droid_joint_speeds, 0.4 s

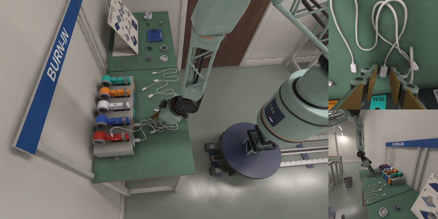R joints -4 52 126 31 -31 -2, 788 -37 29, 48 -23 -85, 44 90 0, 29. Torso joints 193. Base. Camera 762 433 892, -4 -52 -85, -100 8 -1

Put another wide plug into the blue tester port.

[0.00, 0.00, 0.00, 0.00, -0.01, 0.01, 0.89, 0.000, 0.000, 0.000, 0.000]
